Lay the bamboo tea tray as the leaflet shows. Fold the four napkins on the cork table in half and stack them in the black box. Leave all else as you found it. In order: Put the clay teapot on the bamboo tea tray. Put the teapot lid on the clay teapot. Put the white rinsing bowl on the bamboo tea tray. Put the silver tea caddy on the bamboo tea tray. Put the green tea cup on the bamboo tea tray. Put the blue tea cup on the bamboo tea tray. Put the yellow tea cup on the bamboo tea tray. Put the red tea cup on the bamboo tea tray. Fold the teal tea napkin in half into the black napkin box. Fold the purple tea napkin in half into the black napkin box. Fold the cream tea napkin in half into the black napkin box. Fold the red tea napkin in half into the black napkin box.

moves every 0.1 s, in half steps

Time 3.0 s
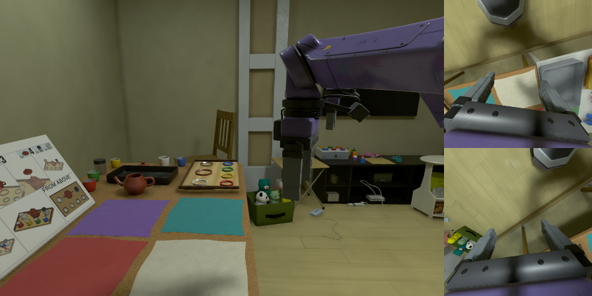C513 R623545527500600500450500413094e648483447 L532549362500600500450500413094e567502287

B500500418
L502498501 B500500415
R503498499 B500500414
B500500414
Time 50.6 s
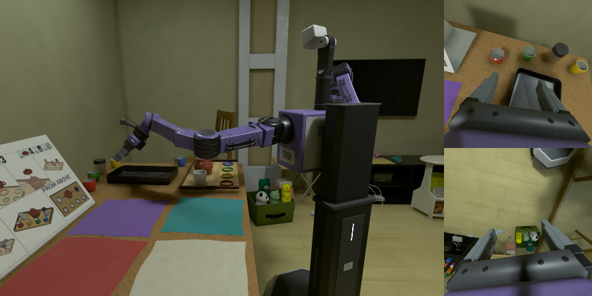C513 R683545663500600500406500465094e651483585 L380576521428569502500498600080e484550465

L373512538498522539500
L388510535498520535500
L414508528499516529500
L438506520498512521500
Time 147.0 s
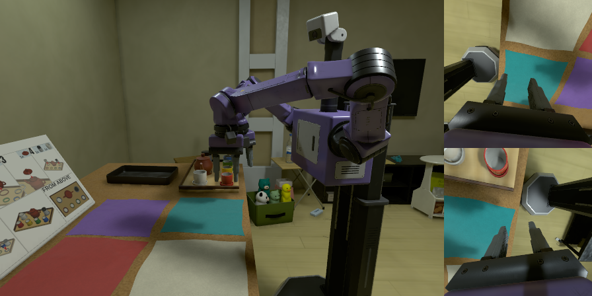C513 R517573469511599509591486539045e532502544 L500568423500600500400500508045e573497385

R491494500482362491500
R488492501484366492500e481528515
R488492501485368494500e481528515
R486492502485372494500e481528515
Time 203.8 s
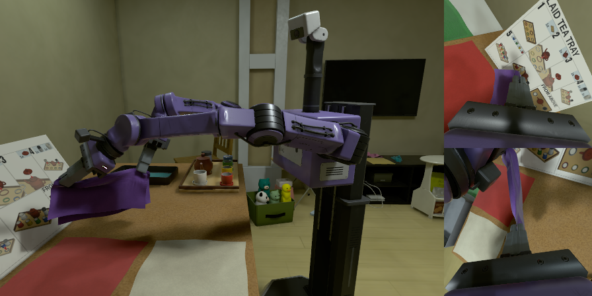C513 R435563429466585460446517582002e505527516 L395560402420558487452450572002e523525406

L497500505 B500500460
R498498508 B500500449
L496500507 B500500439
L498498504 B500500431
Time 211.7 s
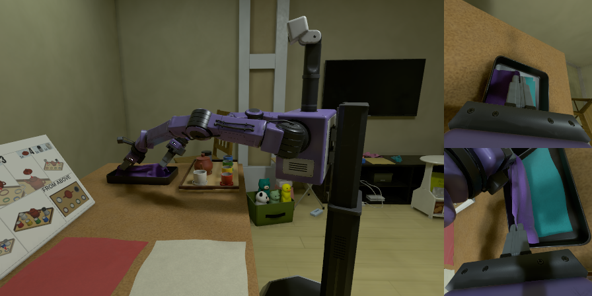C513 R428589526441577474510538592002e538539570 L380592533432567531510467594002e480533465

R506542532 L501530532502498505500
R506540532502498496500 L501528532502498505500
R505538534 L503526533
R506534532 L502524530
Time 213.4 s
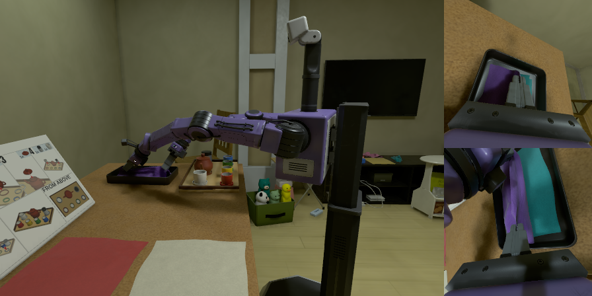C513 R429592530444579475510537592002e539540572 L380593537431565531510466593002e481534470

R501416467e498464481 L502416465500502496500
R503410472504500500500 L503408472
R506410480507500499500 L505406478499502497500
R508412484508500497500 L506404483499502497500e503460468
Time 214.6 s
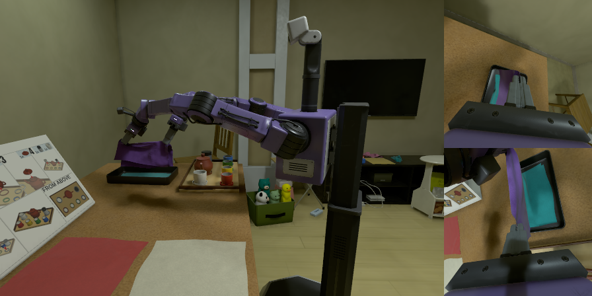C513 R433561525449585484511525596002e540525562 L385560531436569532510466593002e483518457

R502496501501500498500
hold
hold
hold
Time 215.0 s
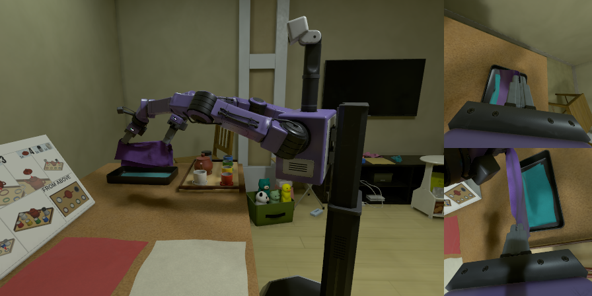C513 R433561525450585484511525596002e540525562 L385559531436570532510466593002e483517457

hold
hold
hold
hold
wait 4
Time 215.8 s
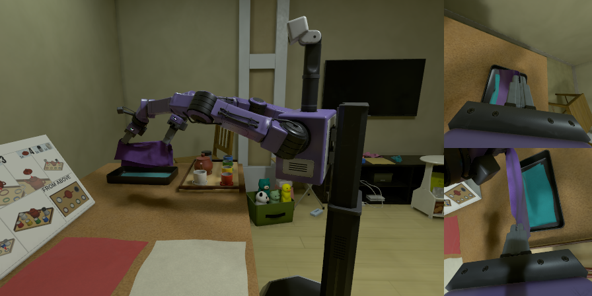C513 R433561525450585484511525596002e540525561 L385559531436570532510466593002e483517457

B500500503
B500500512
B500500525
R500500496 L500500496 B500500539
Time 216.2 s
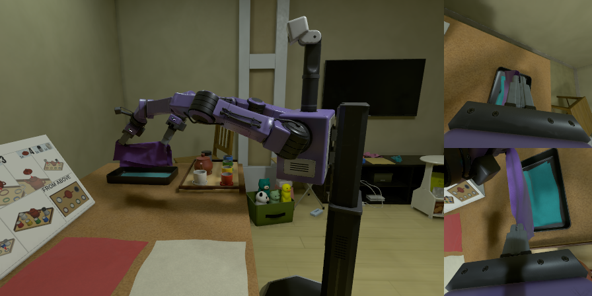C513 R432561518451585481506525597002e538525560 L384559522434570529506466594002e484517454

L499500493 B500500551
R501500494 B500500562
R501500494 L500498496 B500500571
L502498496 B500500577
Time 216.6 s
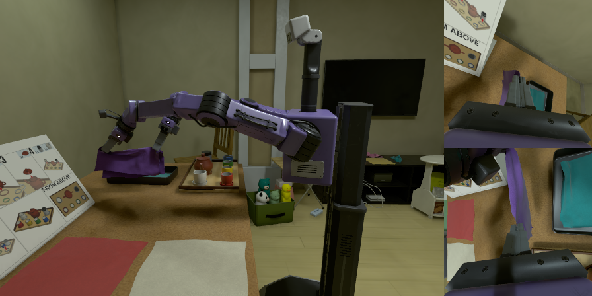C513 R431561488455585473489525596002e527525549 L382560483430570517489466593002e492517436

R502498496500498500500 L502498496 B500500580
B500500582
L501498498500498500500 B500500581
B500500578
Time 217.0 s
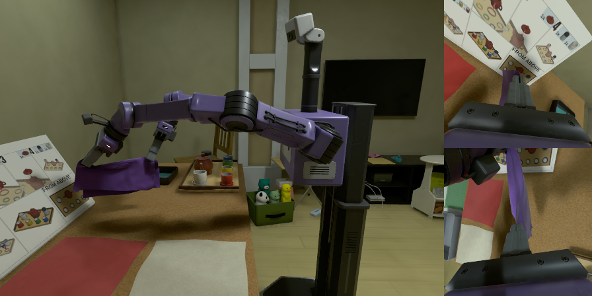C513 R436561451463585463467524591002e517525532 L390560435428570501468466588002e508517413

B500500572
B500500565
B500500555
R498500504 L498500504 B500500543
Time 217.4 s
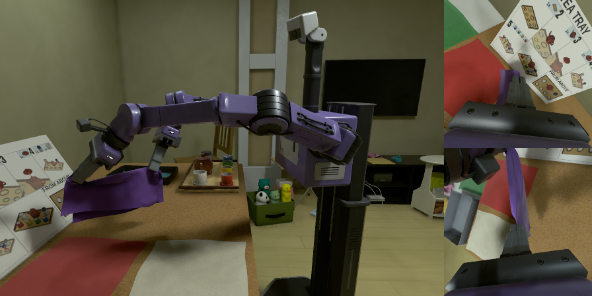C513 R447561423469585458451524584002e511525517 L404559400429570488453466581002e525517399

L497500505 B500500530
R497500505 B500500517
R496500507 L495500509
hold
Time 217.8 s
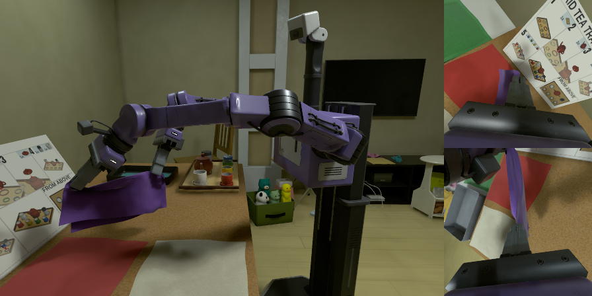C513 R449561417471585456448525582002e510525512 L408559392430570485449466579002e530517395

L498500504500502500500
R502498501
hold
L502500501500500500500
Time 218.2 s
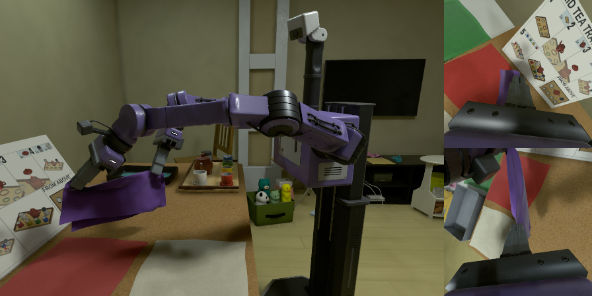C513 R449561418471585456448525582002e510525512 L408559392430570486450466580002e530517395

hold
hold
hold
R500500500
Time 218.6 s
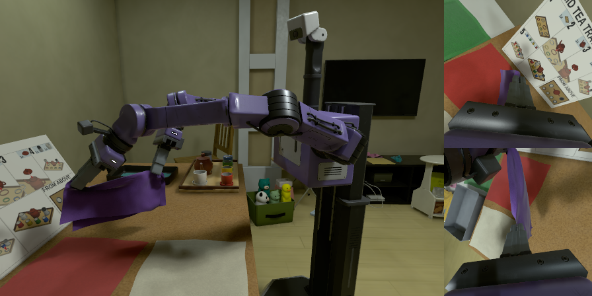C513 R449561418471585456448525582002e510525512 L408559393430570485450466580002e530517395

hold
hold
hold
hold
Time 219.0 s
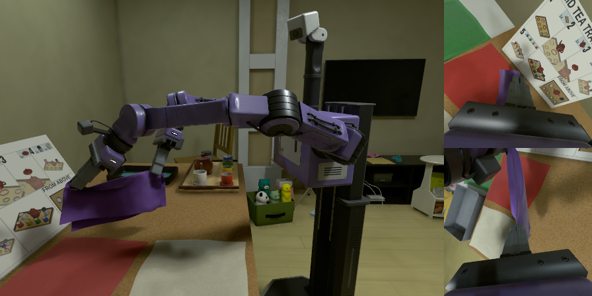C513 R449561418471585456448525582002e510525512 L408559393430570485450466580002e530517395

hold
hold
hold
hold
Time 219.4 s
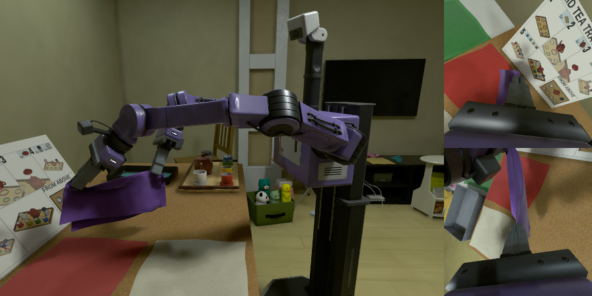C513 R449561418471585456448525582002e510525512 L408559393430570485450466579002e530517395

hold
R504498506500498500500 L505500503501498498500
R507500513503494499500 L512500504500496496500
R511500523505490498500 L520500508501492494500
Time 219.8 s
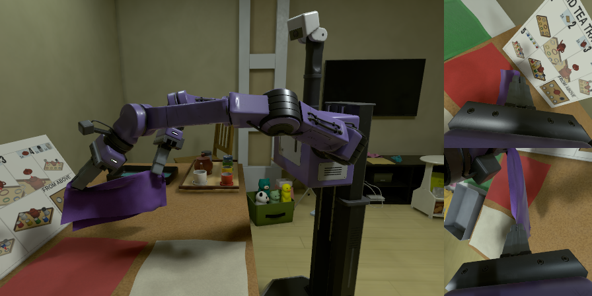C513 R450561419472585456447524581002e509525513 L408560393431570485449466579002e530517395

R517502533508484497500 L530500511500488491500
R523502543508478497500 L542500515500484487500
R527502552511474497500 L550500517499480484500
R530502560513470497500 L558502518501476480500
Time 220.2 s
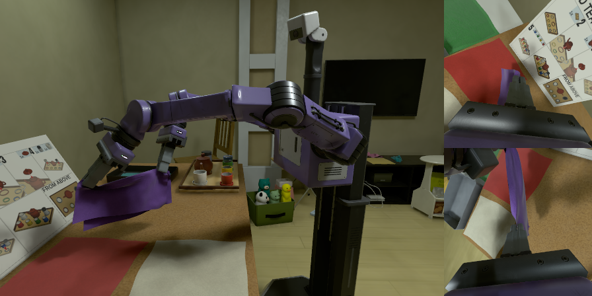C513 R453561425478588457439521576002e506523521 L414560395437575480440470574002e532513396

R530502565513468496500 L563502521502474479500
R530504565515466497500 L565504522504472479500
R530504565516466495500 L567504523504472479500
R529504562515466497500 L569504524506472480500
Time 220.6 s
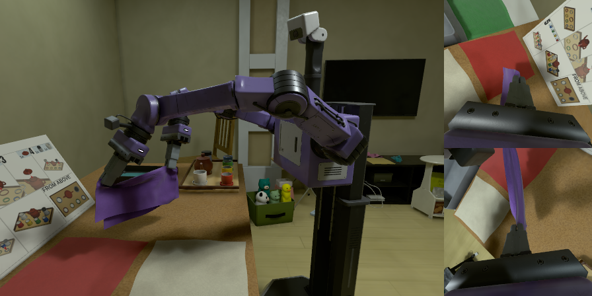C513 R457562435486591461426517566002e502521530 L424560399448581473428475564002e534507398

R529504562515466497500 L570504525506472480500e513474509
R527504561517466497500 L571504528506472479500
R527504561516466499500e489502539 L571504528506472479500
R525504560516466499500e490504537 L571506528508472480500
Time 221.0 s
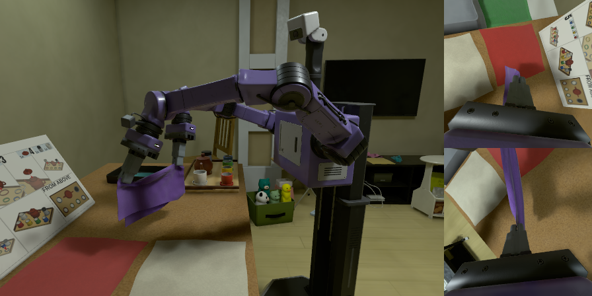C513 R461563444493594467416513553002e500520537 L435561402461587469417481552002e537503399

R524506559516466499500 L572506530510470480500
R524506557516466499500 L574506531510470480500
R523506557517466502500 L575506534512470481500
R523506557517466502500 L575508534512470481500
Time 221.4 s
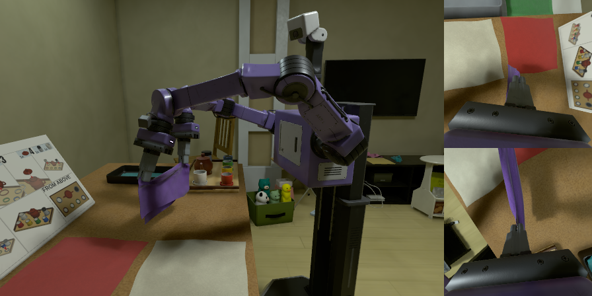C513 R465564453498597474408509538002e499521543 L446562407474591469408487538002e539498401

R523508557516466504500 L577510535514470482500
R521510556516466504500 L576512537514468482500
R522514554516468504500 L575514538514468482500
R519516550516468504500 L574518540515470483500
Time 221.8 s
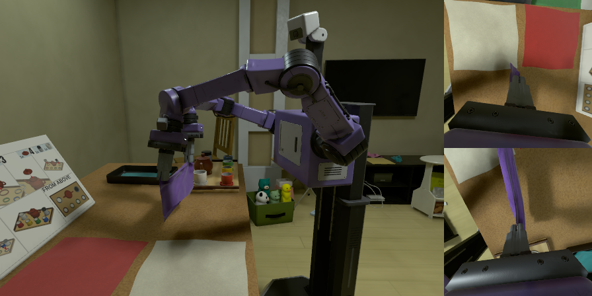C513 R468565461500598482402504522002e499520548 L457564412487595472403493522002e542495402

R518520548513472505500 L570520538514472485500e514488498
R516522540512474504500 L561524534514474487500
R514524534510478503500 L551526528512478490500
R511524523508484502500 L536524521509484491500
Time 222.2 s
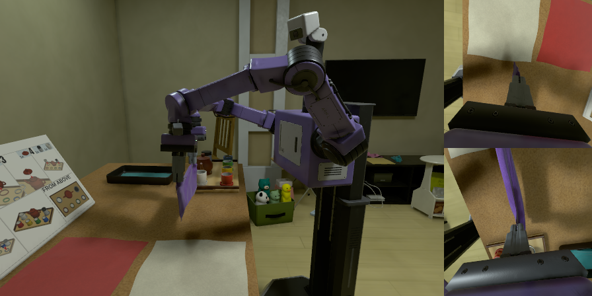C513 R471568467500599488400501508002e499521552 L466567417496597477400498508002e545493402

R505522516505490503500 L524522515
R503516508 L513516509
hold
L504504502500498500500
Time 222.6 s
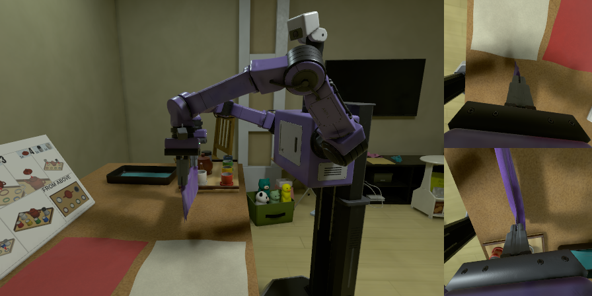C513 R471571469499599489400500505002e498522554 L469570419499598479400500505002e545493402

hold
hold
hold
hold
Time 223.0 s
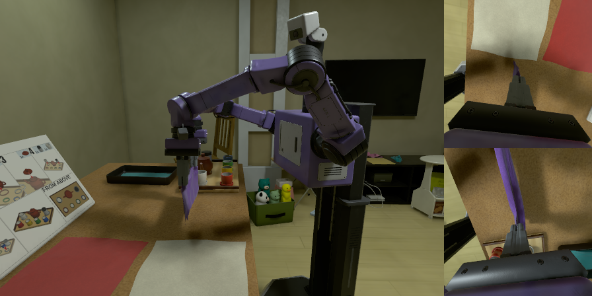C513 R471571469499599490400500505002e498522554 L469570419499598479400500505002e545493402

hold
hold
hold
hold
R497502501e497508501 L496502500
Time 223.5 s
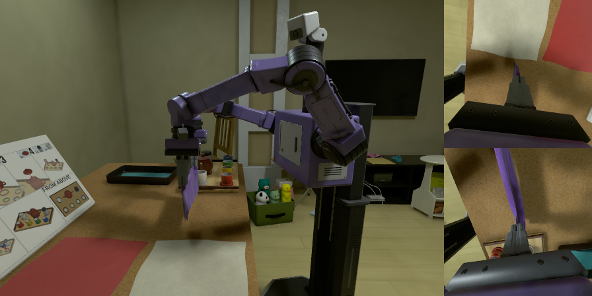C513 R471571469499599489400500505002e498522554 L469570419499598479400500505002e545493402

R493504501e496512498 L490506502
R486508502 L483510503
R479512501 L479516502
R477516502 L478522500
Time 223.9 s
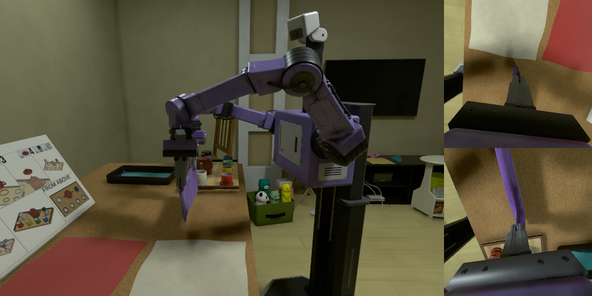C513 R470572469499599489400500505002e498524553 L467571419499598479400500505002e543494403

R481520502 L480526499
R491524500 L491530500
R502526501 L500530500
R512524499 L513530500
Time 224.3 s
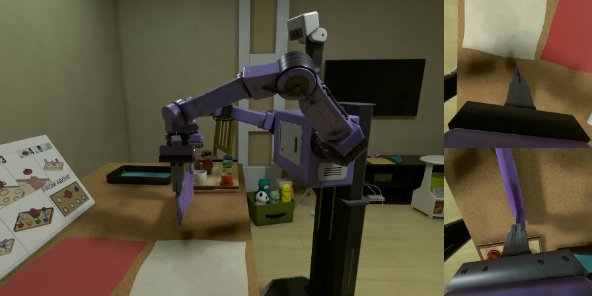C513 R467575469500599490400500505002e497525553 L465575419499598479400500505002e541496403

R521522499 L521528499
R528518498 L528522498
R532516499 L532518499
R534512499 L535514498
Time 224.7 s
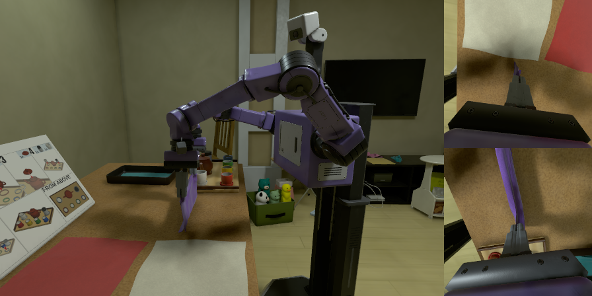C513 R471578469499599489400500505002e497526554 L468579419499598479400500505002e542495402

R536510500 L536512500
R534508499 L534508499
R532508499 L532508499e519494481
R527506500 L528504498e516496481
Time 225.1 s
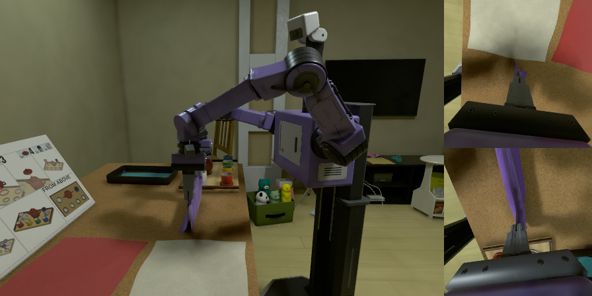C513 R476580468499599489400500505002e497526556 L473581419499598479400500505002e545494400

R521504499 L522504500e512498486
R513502500 L513502500e508498493
Le504498497
hold
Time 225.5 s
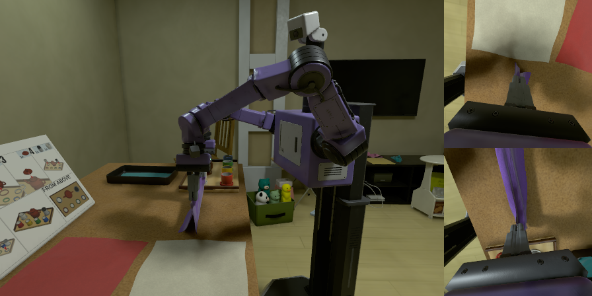C513 R479580468499599490400500505002e497525556 L476581419499598479400500505002e547493398

hold
hold
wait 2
R500498500503498499500 L498502499503502499500
R499496497504500500500 L496504498
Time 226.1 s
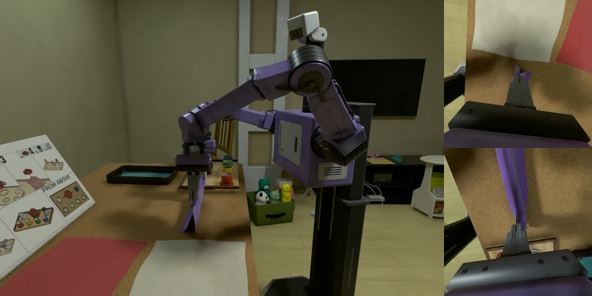C513 R479581468499599490400500505002e497525556 L476581419499598479400500505002e546493398

R497494496507500499500 L493506496505504498500
R495494497507502499500 L491508495505504498500
R492494498509504500500 L488510496507504499500
R492494498509504500500 L486510497507502499500
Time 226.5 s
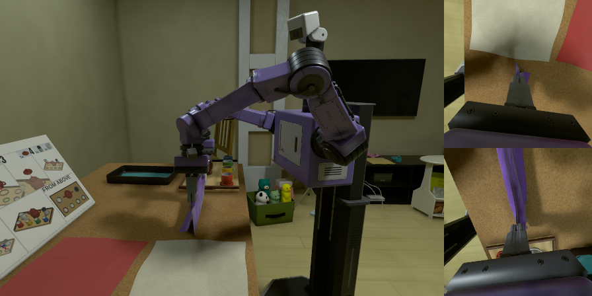C513 R478580468500600493400500506002e498524553 L475582418499598482400501507002e546495397

R492494498509504500500 L486512497509502500500
R493494496509504500500 L488512496509502500500
R493496496512502499500 L488514496509504500500
R495498497512502499500 L488512496509504500500
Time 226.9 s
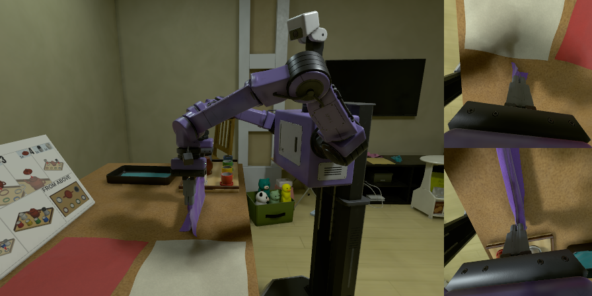C513 R477579467500600498400500508002e498522550 L473584418499599487400500508002e545497395

R495498497512502499500e502500474 L490514497509504500500
R496498498509502500500 L490514497509502500500
R496498498507502499500 L492512498509502500500
R498498499506502501500 L494508499
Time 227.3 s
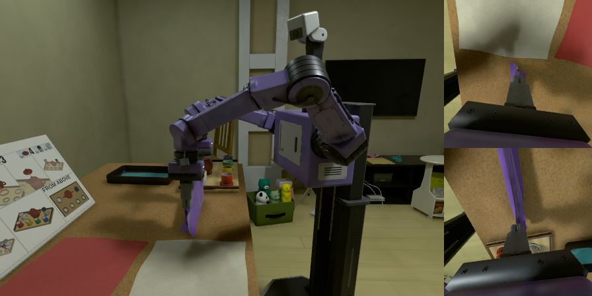C513 R476579467500600503400500509002e499522546 L471586417499600492401500510002e544500393

R497500501504502500500
L498502499
hold
hold
hold
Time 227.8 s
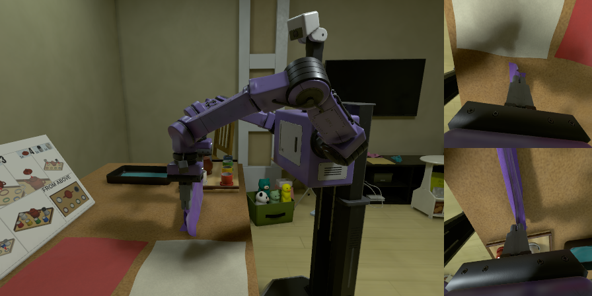C513 R476579467500600505400500510002e499522545 L471587417499600493401500511002e543501392

R500504500 L500506500
R499508502 L500510500500498500500
R499516502 L500518500
R496522503501498498500 L500520500500496500500
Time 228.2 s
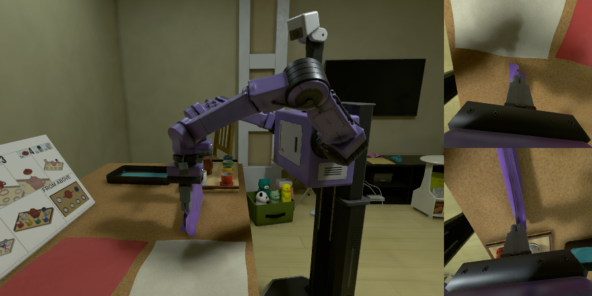C513 R476580467500600505400500510002e499522545 L471589417499600493400500510002e543501392

R496526503 L503524499
R495528502500496500500 L503524499
R496528503 L503524499498498499500
R496528503497498501500 L500520500496498500500
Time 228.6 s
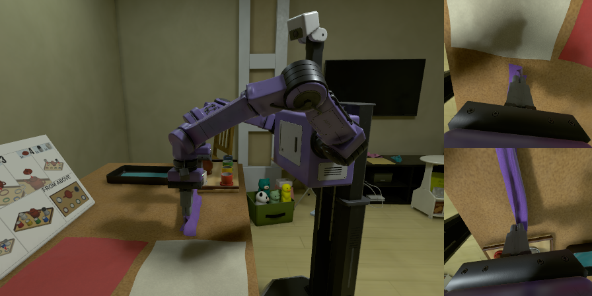C513 R475584467501600505400500508002e498525545 L471592417500600493400500509002e542502392

R498528504497498501500 L500518500496496500500
R498526504496498500500 L501516503495496502500
R498522504496498500500 L501514503496498500500
R499518502496498500500 L502510501496498500500
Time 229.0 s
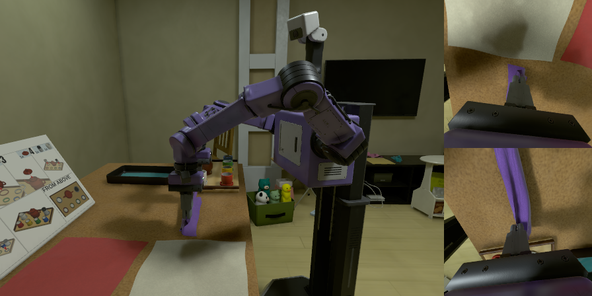C513 R475588468501600503400500507002e497527546 L471595418499600491400500507002e541502394

R499512502
hold
L500502500
hold
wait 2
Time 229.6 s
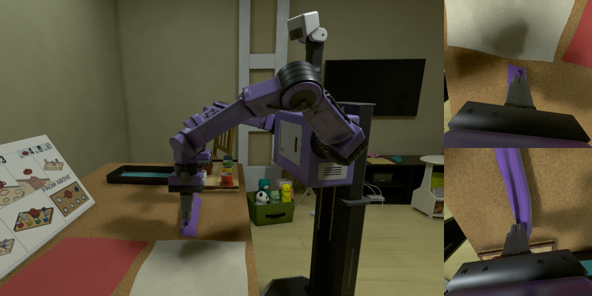C513 R475590468500600502400500507002e497528547 L471595418500599490400500506002e540502394

R500494500 L500494500
R502490501499500502500 L502488501497500501500
R502482501497500501500 L502478501
R504476502 L503470504
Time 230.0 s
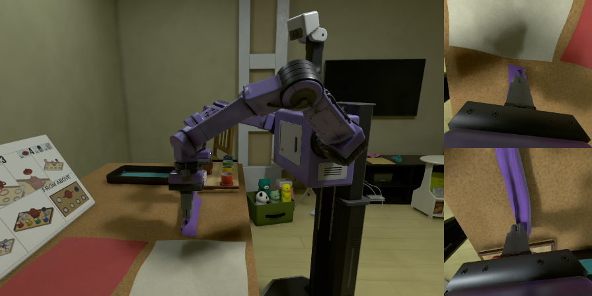C513 R475588468500600501400500507002e497527548 L471594418499599489400500507002e541502395

R503470504496500500500 L503462504496500500500
R503466504496500500500 L502458505496502500500
R503464504495500502500 L504456505496502500500
R504464505495500502500e503490517 L504454505496502500500
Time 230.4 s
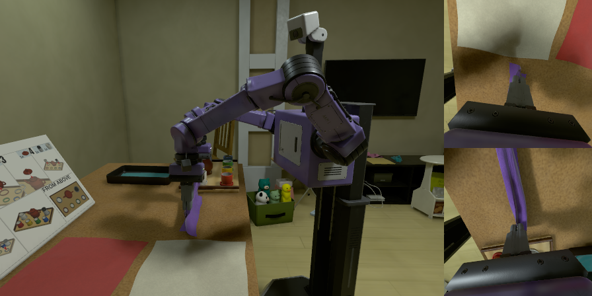C513 R475583468500600499400500507002e497525550 L471587418499599487400500507002e542499396

R507464504496500500500 L507454504496500500500
R507464504496500500500 L507454504496500500500
R509464505496502500500 L507456504496500500500
R510466503496502500500 L507456504496500500500e517484502
